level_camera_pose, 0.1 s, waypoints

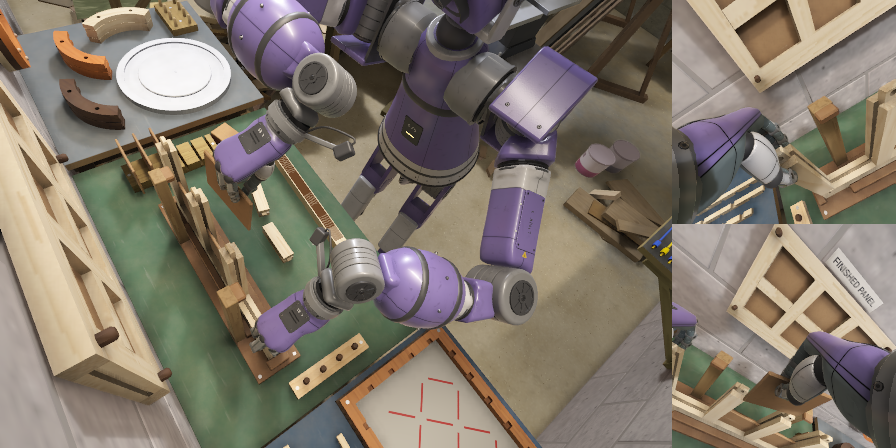R -78 518 345, -19 98 1, -84 -15 -52, 0, tips 14 38 124, 16 53 126, 7 45 62, -10 44 56. L 0 667 170, -4 100 6, 82 0 57, 29, tips 15 -24 125, 24 -68 126, 7 -68 126, -10 -40 66. Base. Camera 927, 13 85 50, 99 -15 0
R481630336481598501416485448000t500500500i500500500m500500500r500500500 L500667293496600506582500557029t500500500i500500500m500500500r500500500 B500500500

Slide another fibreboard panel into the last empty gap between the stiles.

R481629336481598501416485448001t502522491i505476488m500500501r500499500 L500667293496600506582500557011t506452476i497524491m499522489r500500497
